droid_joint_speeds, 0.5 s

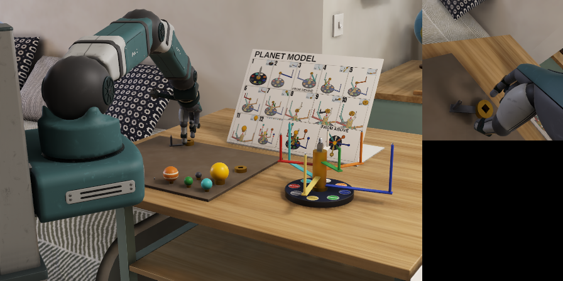R joints -53 74 48 21 9, 514 628 853, -6 6 -100, 70 72 0, 31, tips 15 15 125, 15 79 126, 7 43 73. Torso joints 677. Base. Camera -169 -1032 1372, 40 87 -29, 91 -42 -3

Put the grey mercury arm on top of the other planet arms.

[0.01, 0.02, 0.01, -0.03, 0.11, 0.69, 0.000, 0.006, 0.000, 0.000, -0.006, 0.000, 0.000, 0.000, 0.002, 0.000, 0.000, 0.000, 0.000]
